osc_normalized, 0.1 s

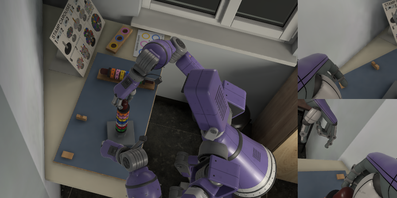R 510 -1 303, 0 0 -100, 65 76 -1, 27, tips 14 27 124, 23 68 125, 6 69 125, -10 41 58. L 499 186 247, -5 -34 -94, -99 14 0, 38, tips 15 -11 124, 15 -83 125, 6 -44 74, -10 -40 66. Base. Camera 390 740 1539, 2 -54 -84, -97 -21 12

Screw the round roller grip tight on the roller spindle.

[0.000, 0.000, 0.000, -0.002, 0.000, -0.333, 0.75, 0.000, 0.000, 0.000, 0.000, 0.000, 0.000, 0.000, 0.000, 0.000, 0.000, 0.000, 0.000, 0.000, 0.000, 0.000, 0.000, 0.000, 0.000, 0.22, 0.000, 0.000, 0.000, 0.000, 0.000, 0.000, 0.000, 0.000, 0.000, 0.000, 0.000, 0.000, 0.000, 0.000, 0.000]
